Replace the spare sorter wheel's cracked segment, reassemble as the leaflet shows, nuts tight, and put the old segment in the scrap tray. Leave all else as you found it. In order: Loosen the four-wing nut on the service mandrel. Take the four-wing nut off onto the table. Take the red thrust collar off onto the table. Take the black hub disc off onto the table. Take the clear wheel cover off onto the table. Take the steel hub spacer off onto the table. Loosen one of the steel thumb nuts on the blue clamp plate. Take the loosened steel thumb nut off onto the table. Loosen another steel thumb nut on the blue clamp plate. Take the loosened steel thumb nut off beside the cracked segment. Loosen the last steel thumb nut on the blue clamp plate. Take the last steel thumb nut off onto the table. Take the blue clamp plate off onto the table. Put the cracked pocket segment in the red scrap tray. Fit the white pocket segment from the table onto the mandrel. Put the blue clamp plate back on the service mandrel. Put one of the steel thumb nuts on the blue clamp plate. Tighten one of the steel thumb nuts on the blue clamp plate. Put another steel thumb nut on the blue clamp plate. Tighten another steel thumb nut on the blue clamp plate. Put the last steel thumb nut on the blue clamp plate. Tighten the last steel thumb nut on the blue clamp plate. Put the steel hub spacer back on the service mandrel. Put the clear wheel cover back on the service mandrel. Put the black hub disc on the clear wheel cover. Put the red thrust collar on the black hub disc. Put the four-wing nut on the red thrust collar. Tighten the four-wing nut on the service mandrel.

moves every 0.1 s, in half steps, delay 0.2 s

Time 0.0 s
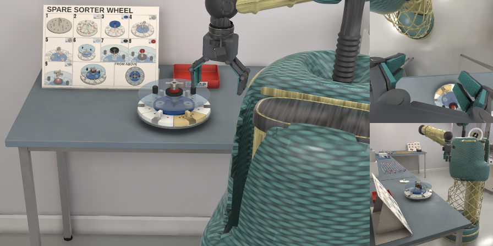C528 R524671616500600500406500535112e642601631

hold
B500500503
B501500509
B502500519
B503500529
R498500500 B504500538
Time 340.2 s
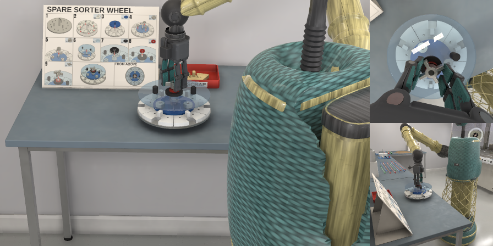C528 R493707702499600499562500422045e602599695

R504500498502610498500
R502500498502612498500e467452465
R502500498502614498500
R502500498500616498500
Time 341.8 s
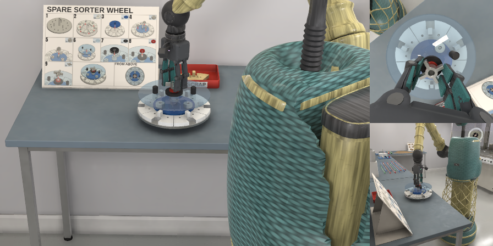C528 R493707702499600500436499577045e567565659

R502500500500498498522
hold
hold
R498498498500500498500
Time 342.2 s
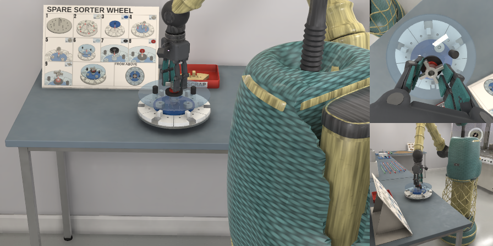C528 R493707702499600500437499578051e566565658

R498498498500494498500
R500500498500474500500
R500500500498448500500
R500500500498418500500e548524548
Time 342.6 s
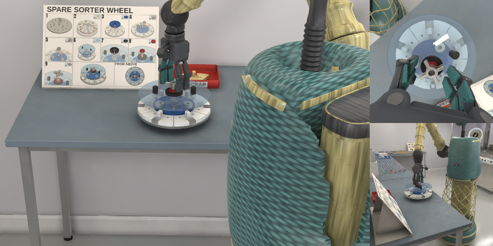C528 R493707702500600501434500575067e566565658

R500500500500396500500
R500500500500388500500e561538559
R500500498500386500500
R500500500498386500500e557546559
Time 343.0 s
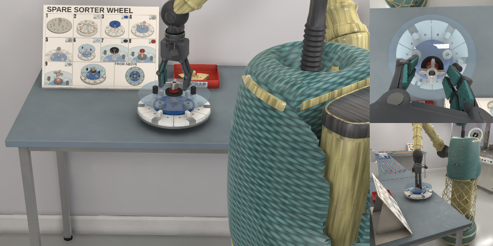C528 R493707702500600500402500520067e575569667

R500500500498386500500
R498500500500386500500e550550552
R498500498500388500500
R500500500498386500500e541550542
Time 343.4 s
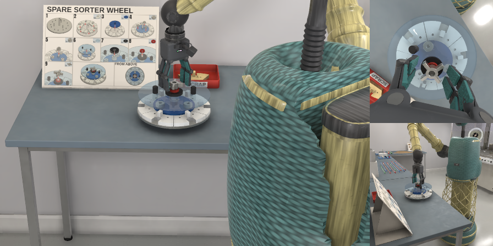C528 R493707702500600500421500439067e587578679

R500500500498386500500e537550539
R500502500500390500500
R500500498500392500500e530544531
R498498498500392500500
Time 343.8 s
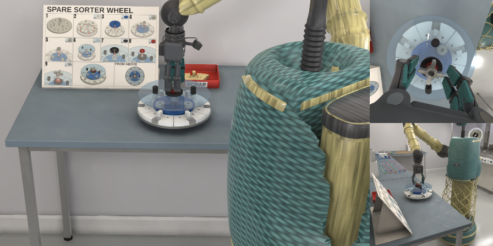C528 R493707702500600500494500400067e596589688

R500500500498390500500e524544526
R500500500498392500500
R500502498498392500500e518540522
R498500498500392500500
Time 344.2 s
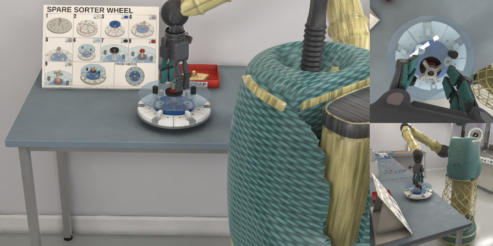C528 R493707702500600500569500427067e601598694

R498500498500396500500e515534517
R500500498500398500500
R500500500500396500500e513532513
R500500500498406500500
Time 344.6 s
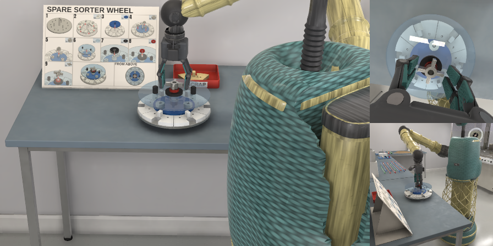C528 R493707702500600500600500498067e605606698

R500500500498424500500
R500498500500448500460e505516506
R498500498500474500460
R498500498500494500460
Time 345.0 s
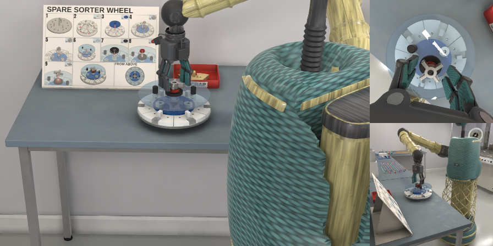C528 R493707702500600500582500558067e607611701

R500500500500500500460
R500500500500502500490
R500500500500502500490
R500500500500510500490
